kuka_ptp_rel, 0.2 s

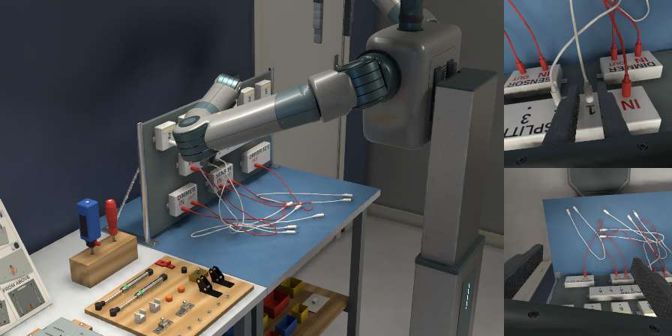R joints 118 29 -67 126 -48 102 -63, 342 -106 1467, 1 0 -100, 18 98 0, 128. L joints 66 38 -74 114 56 -93 72, 616 175 1093, 31 1 -95, -3 100 1, 26. Torso joints 924. Base. Camera -656 1761 1909, 53 -76 -38, -82 -57 -1

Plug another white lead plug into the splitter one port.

L: PTP_REL {A1 0.22, A2 0.21, A3 0.12, A4 1.02, A5 -0.18, A6 -0.48, A7 0.59}
